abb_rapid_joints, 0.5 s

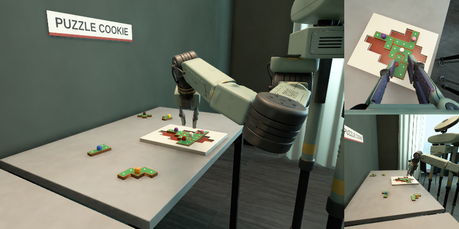R joints -78 85 74 135 67 80 30, 556 -45 99, 2 -48 -87, -100 -4 0, 30. Torso joints 618. Base. Camera 421 811 336, 22 -95 -24, -97 -23 0
MoveAbsJ [-78.1,85.1,73.5,134.6,67.2,80.0,30.1], vmax, fine, tool0;
g_MoveTo 29.9;
Set_torso [617.9];
Set_base [0.0,0.0,0.0];

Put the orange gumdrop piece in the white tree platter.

MoveAbsJ [-88.5,84.3,73.6,122.7,68.3,84.9,37.3], vmax, fine, tool0;
